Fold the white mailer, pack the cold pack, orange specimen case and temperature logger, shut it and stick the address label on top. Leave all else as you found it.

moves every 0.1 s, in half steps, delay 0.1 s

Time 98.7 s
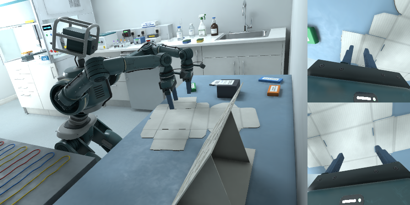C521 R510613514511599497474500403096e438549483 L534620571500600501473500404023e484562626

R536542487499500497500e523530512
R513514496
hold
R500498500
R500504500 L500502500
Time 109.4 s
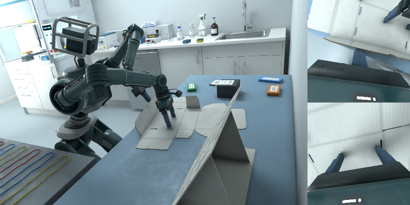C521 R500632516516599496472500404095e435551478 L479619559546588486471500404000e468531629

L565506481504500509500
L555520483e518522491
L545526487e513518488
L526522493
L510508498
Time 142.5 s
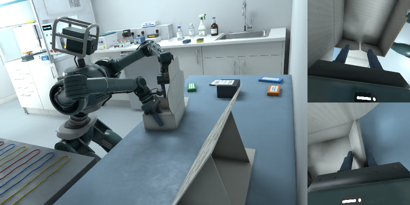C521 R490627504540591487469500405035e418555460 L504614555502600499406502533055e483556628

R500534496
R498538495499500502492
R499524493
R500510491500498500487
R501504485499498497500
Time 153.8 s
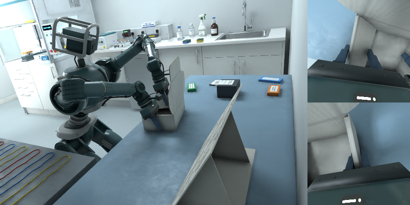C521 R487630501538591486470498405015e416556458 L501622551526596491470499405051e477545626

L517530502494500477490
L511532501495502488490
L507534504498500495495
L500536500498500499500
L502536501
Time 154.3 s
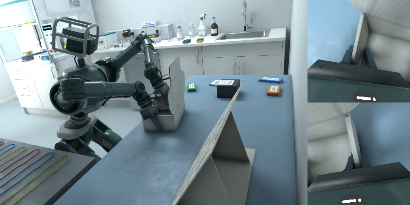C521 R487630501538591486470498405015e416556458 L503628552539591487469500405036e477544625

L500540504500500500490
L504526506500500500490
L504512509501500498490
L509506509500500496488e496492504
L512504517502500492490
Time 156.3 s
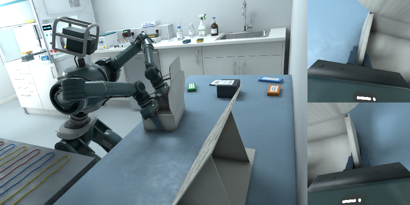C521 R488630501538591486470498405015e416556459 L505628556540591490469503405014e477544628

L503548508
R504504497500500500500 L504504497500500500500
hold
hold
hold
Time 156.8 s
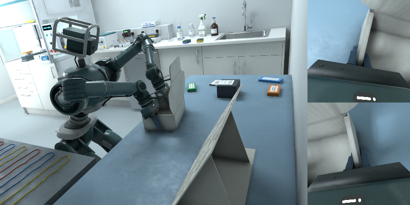C521 R488630501536592486470497405015e416556459 L505629555538592490469503405013e477545628

hold
R497518496500500496500 L502526505500500496500
R496528496499500493500 L502542510502498492500
R494532495 L502546510
hold
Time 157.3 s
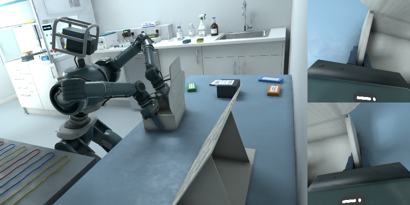C521 R488630501540591486469498405015e416556458 L505629555541591490469503405013e477544627

hold
L503544508501500494500
L503542508
R496528494 L503540508500500491503
R496518494499500493500 L504532506
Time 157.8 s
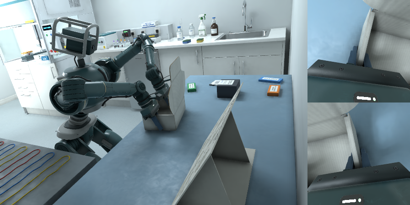C521 R488630501538591486469498405015e416557459 L505630556539592490469503405013e478545627

R498508495499500493503 L505520503497500492504
R500494496501500494500 L505510498496500491500
R499480497502500496500 L506498496496500491506
R496458500503500499500 L504484497496500496500
R488440505504500506504e482470500 L499466497496500500507e492480512
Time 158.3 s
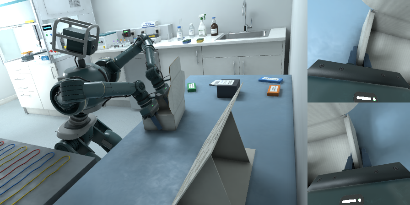C521 R487629501538592487469500405018e415557458 L505629555539592489469502405014e477545628

R483432507504498511500e483466503 L490446502498500504500e488472514
R481432506504498513500e487470504 L483436503502500510500e487472518
R481434506504500513500e488476505 L481434506504500513500
R479430510504500513524e489476508 L482434509504500513504
R469426527505498516500e495470515 L485438526504498511500
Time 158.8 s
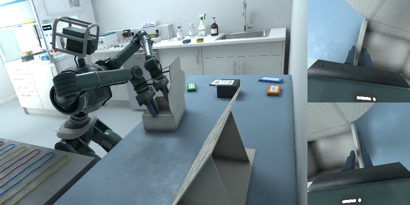C521 R483612502530595490469500405022e411549459 L502616556533594490469500405021e475540632

R455428549507496521529e503466521 L491446549503494508509
R440452571510494534500e517468529 L495458576500490504500
R430476577511494541500 L499468596500488500517
R451492554508496529500 L502478611499484497500
R480498521504498513500 L503482618499480497526e463502605
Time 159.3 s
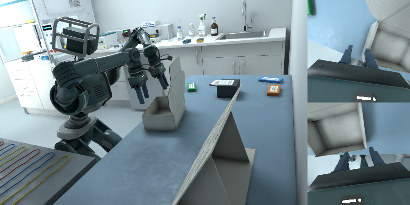C521 R471597515506600498473500404060e413542464 L500603571528596493475500403043e470536647

L502490620499476497500e459508600
L502496622502472496525
L501500623502468496500e464542598
R500502500 L501500623500466496500e463556596
L502502624500464496500e462570593
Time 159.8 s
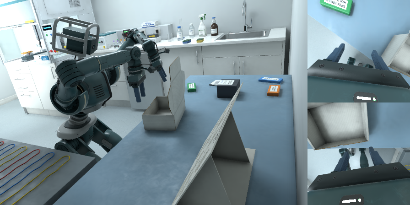C521 R468597518500600500474500404060e414542465 L500600602533595499497500400084e460540674

L503500627502462496500e458572584
L503500627503464495500e456578574
L502500622503466495500e454580564
L502500615502470496500
L503500602503476499500
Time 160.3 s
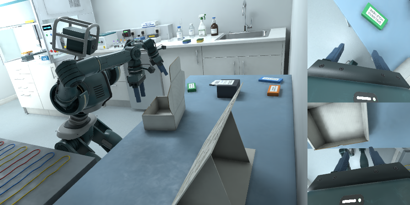C521 R468597518501600500474500404060e414542465 L501600637536593510531499405084e446564698

L502500564503486499500
L501500525
hold
hold
hold
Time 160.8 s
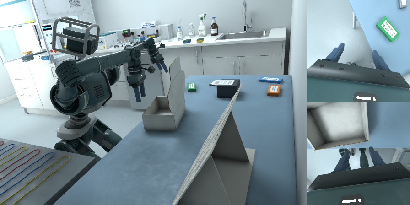C521 R468597518501600500474500404060e414542465 L501600648535592514538499408084e442569701

hold
R499500502
R497498501
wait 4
B500502497
B499505493
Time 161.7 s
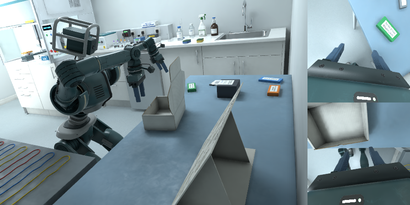C521 R468596518501600500474500404060e414542465 L501600648535592514538500408084e442569701

B498509488
B498512483
B498515479
B498517475
B497519472
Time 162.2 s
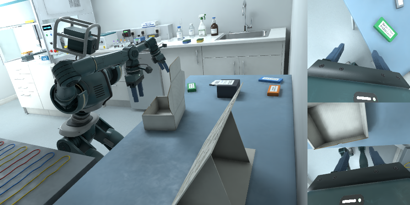C521 R465596519501600500468500405060e407542470 L506600647536592512533500406084e451569703

B496522468
B496525465
B496528461
B496530458
B496532455
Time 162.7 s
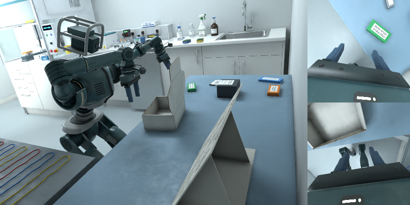C521 R459596521501600500458500409060e397542478 L514600644537592508523500403084e465569706

B496534452
B495535449
B495536447
R500500500 B495538445
B495540444
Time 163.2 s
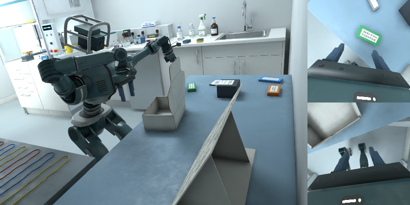C521 R451596526501600500443500418060e382542495 L526600637538592502505500400084e489569707

B495541443
B495541442
B495542440
B495542440
B495542441
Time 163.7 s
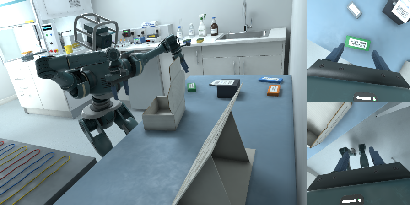C521 R442596535501600500425500434060e367542523 L541600626537592493482500402084e523569702

B495542441
B495541441
B495540442
B495539444
B495539445
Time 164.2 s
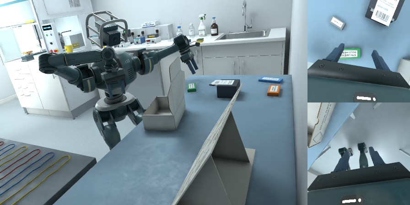C521 R436596544501600500414500449060e360542543 L550600614535592486463500407084e545569693

B495538446
B495535449
B495533452
B496532454
B496530457
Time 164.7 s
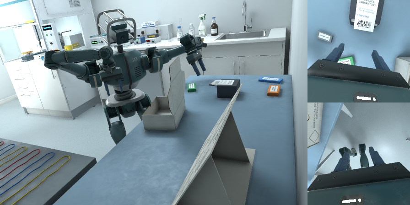C521 R431596553500600500406500466060e357542568 L557600600532592479446500416084e567569679

B496529459
B496526463
B497523467
B497520471
B497518475
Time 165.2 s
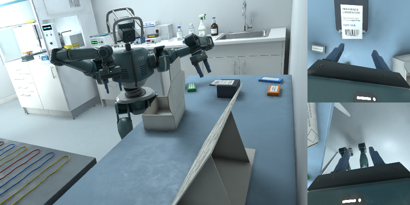C521 R429596561500600499402500480060e358542585 L561600590529592475435500424084e581569666

B497515478
B498512482
B499509487
B499507492
B499504496
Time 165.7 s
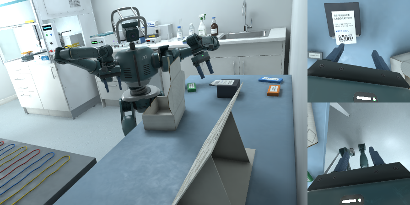C521 R429596565500600499401500488060e360542595 L562600583527592473429500429084e589569658

hold
hold
hold
hold
L536502509
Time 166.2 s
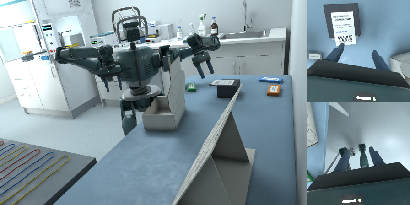C521 R429596565500600500401500488060e360542596 L562600583527592473429500430084e589569658

L573504519
L599506525
L607506527
L613506530
L618508532
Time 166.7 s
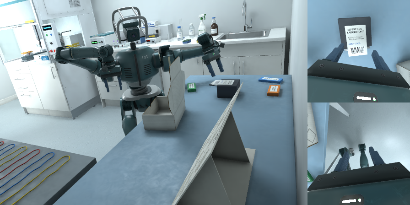C521 R429596565500600500401500488060e360542596 L580601588526592473429499430084e590581667

L619508531
L617508530
L617508530
L619510531
L617510530e499506502
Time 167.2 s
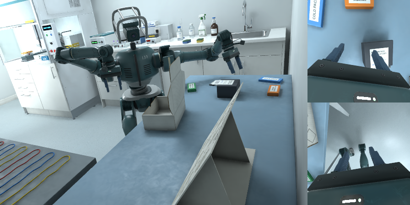C521 R429596565500600499401500488060e360542596 L614603597526593473429499430084e589591675

L617510530e501502494
L616514527e503492490
L618518528e505480485
L614524528501498498500e505474480
L610530526
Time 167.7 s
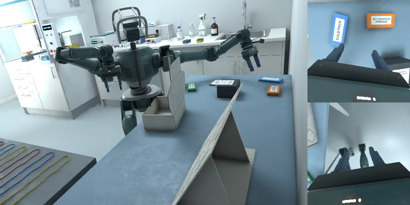C521 R429596565500600500401500488060e360542596 L641606604526593473429499430084e589590674

L600538523
L584540520
L552524513
hold
hold
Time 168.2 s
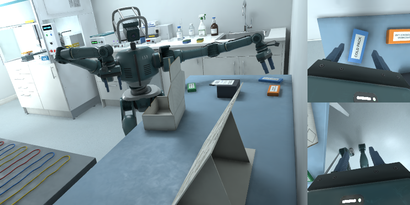C521 R429596565500600499401500488060e360542596 L664616610525593474429499429084e590582667

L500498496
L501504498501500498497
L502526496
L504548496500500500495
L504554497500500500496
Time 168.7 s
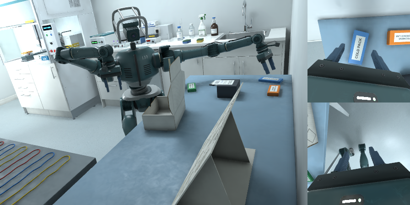C521 R429596565500600499401500488060e360542596 L664617609527593474429500429081e590582667

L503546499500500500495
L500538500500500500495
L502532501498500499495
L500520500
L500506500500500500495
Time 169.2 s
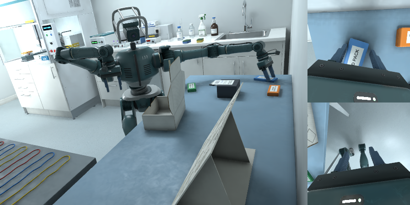C521 R429596565500600499401500488060e360542596 L665630609527593473429500429069e590584668

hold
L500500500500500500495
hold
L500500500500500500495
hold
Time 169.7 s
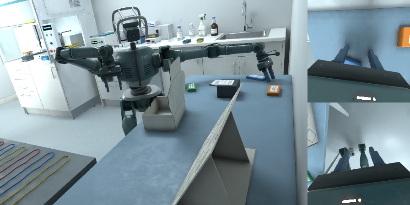C521 R429596565500600499401500488060e360542596 L665630609527593473429500429055e590584668

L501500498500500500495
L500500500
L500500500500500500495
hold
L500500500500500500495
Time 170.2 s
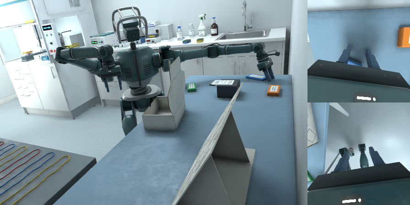C521 R429596565500600499401500488060e360542596 L665630609527593473429500429044e590584668

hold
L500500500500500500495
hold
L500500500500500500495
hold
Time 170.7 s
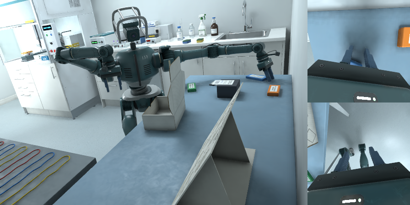C521 R429596565500600499401500488060e360542596 L665630609527593474429500429030e590584668

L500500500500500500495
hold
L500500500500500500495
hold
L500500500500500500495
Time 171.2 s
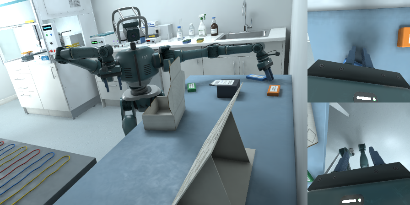C521 R429596565500600499401500488060e360542596 L665630609527593474429500429019e590584668

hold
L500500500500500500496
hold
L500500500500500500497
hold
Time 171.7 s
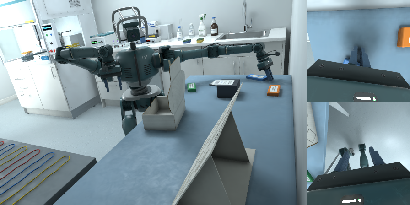C521 R429596565500600499401500488060e360542596 L665630609527593474429500429005e590584668

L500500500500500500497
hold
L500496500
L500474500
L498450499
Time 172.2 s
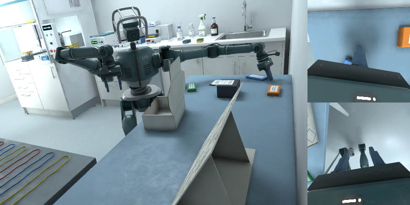C521 R429596565500600499401500488060e360542596 L665630609527593474429500429000e590584668

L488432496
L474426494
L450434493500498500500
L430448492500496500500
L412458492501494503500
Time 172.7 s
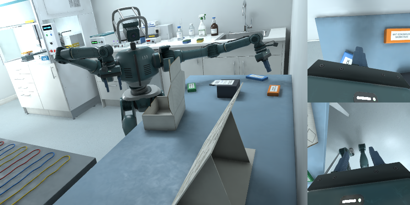C521 R429596565500600500401500488060e360542596 L659614608527593474430500429000e590584670

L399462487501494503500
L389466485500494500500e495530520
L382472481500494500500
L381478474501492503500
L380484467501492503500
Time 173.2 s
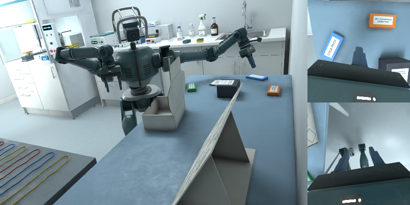C521 R429596565500600500401500488060e360542596 L634603605529592475434501425000e589592676

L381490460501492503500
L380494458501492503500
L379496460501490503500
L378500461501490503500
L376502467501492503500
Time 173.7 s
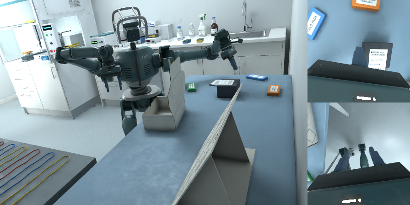C521 R429596565500600499401500488060e360542596 L600600595531592478441500419000e590585671

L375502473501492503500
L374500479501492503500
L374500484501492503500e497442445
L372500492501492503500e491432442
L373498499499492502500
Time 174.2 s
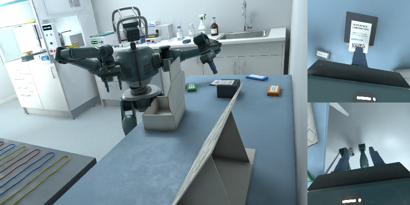C521 R429596565500600499401500488060e360542596 L568600589533592480448500415000e589571658

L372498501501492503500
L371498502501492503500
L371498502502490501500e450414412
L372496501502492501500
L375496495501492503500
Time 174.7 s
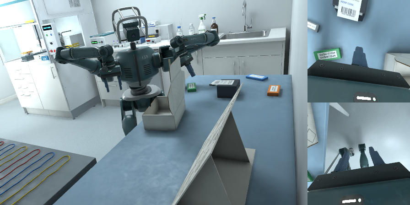C521 R429596565500600499401500488060e360542596 L539599589534592482454500411000e582556641

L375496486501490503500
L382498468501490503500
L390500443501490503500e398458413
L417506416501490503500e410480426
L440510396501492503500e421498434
